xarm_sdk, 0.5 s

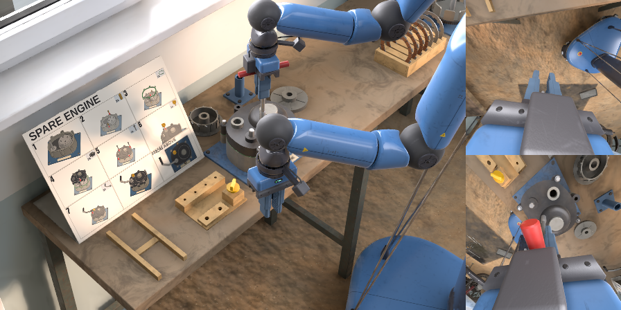R 539 19 229, -1 0 -100, 57 -82 0, 10. L 441 355 187, 0 0 -100, -74 -67 0, 19. Base. Camera 245 1430 1402, 18 -70 -70, -97 -25 0
right.set_servo_cartesian([538.5, 18.6, 229.0, -179.9, 0.3, 34.5])
right.set_gripper_position(86)
left.set_servo_cartesian([440.9, 355.1, 186.7, -180.0, 0.1, -47.6])
left.set_gripper_position(168)
base.move(0.0, 0.0, 0.0)

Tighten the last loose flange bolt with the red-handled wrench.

right.set_servo_cartesian([589.3, 24.3, 233.8, -179.8, 0.1, 96.6])
right.set_gripper_position(0)
left.set_servo_cartesian([440.8, 355.0, 186.8, -180.0, 0.1, -47.6])
